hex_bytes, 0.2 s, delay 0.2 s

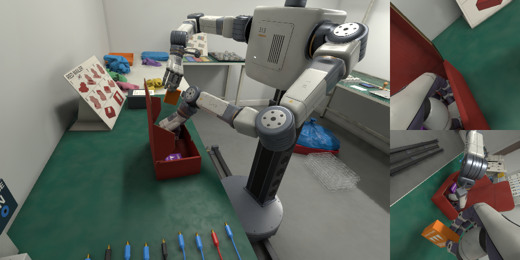R -89 315 876, -35 94 -5, 27 5 -96, 13, tips 16 32 124, 22 61 125, 3 61 126, -13 55 122, -28 57 109. L -81 478 685, 0 100 1, 96 0 29, 31, tips 15 -21 124, 21 -66 125, 4 -67 125, -13 -64 121, -27 -64 110. Base. Camera 496, 3 52 85, 100 -6 0

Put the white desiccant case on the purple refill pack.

81885A7EA800800800FFF8008008008008008008008008008008008008008008006B886E6877FB8148A3D5E800800800800800800800800800800800800800800800800800800
